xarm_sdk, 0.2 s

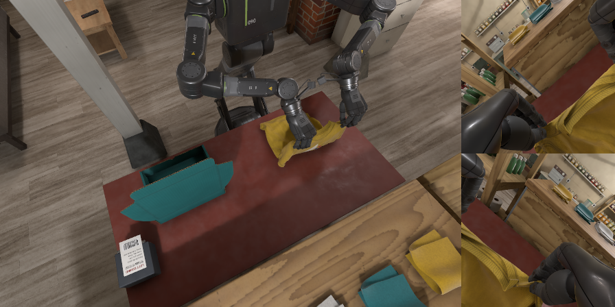R 572 -90 180, 13 1 -99, 99 11 13, 0, tips 14 40 125, 22 49 125, 3 50 125, -13 47 121, -28 49 109. L 572 97 179, 13 -2 -99, -98 14 -13, 0, tips 14 -41 125, 21 -52 126, 4 -50 125, -13 -47 122, -28 -49 109. Base. Camera 874 -498 932, -45 17 -88, 44 90 -5
right.set_servo_cartesian([572.1, -89.7, 179.5, 172.4, 0.1, 96.3])
right.set_gripper_position(0)
right.move_thumb(13.8, 40.0, 124.8)
right.move_index(21.9, 49.3, 125.4)
right.move_middle(2.9, 49.6, 125.4)
right.move_ring(-12.7, 46.8, 121.5)
right.move_little(-27.6, 48.9, 109.2)
left.set_servo_cartesian([571.9, 97.0, 179.1, -172.4, 0.1, -97.8])
left.set_gripper_position(0)
left.move_thumb(14.1, -41.2, 124.6)
left.move_index(21.1, -51.9, 125.9)
left.move_middle(3.7, -50.4, 124.7)
left.move_ring(-12.5, -47.4, 121.9)
left.move_little(-27.8, -49.1, 109.2)
base.move(0.0, 0.0, 0.0)

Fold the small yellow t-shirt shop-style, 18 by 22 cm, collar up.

right.set_servo_cartesian([598.5, -90.1, 156.3, 172.1, 0.1, 96.2])
right.move_thumb(20.0, 76.0, 105.6)
right.move_index(18.3, 28.6, 115.2)
right.move_middle(4.8, 39.4, 119.8)
right.move_little(-27.5, 49.7, 109.1)
left.set_servo_cartesian([598.3, 96.5, 156.8, -172.0, 0.0, -97.7])
left.move_thumb(20.1, -76.9, 105.5)
left.move_index(18.8, -31.3, 116.2)
left.move_middle(5.0, -41.9, 120.5)
left.move_ring(-12.5, -48.0, 121.9)
left.move_little(-27.7, -49.8, 109.2)
base.move(-0.1, 0.0, 0.0)
